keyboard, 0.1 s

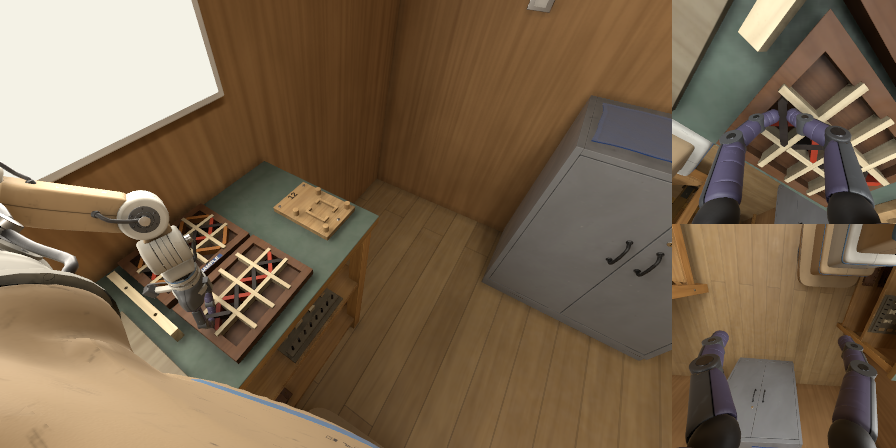R 450 348 -61, 0 100 0, -85 0 52, 126, tips 0 -74 146, 0 74 147. L -287 654 295, 3 100 -5, -20 5 98, 6, tips 0 10 145, 0 -12 146. Base. Head 31 49. Camera 691, 0 75 66, 100 0 0

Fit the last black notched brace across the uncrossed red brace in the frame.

L> r1 z5 thumb 0 1 0
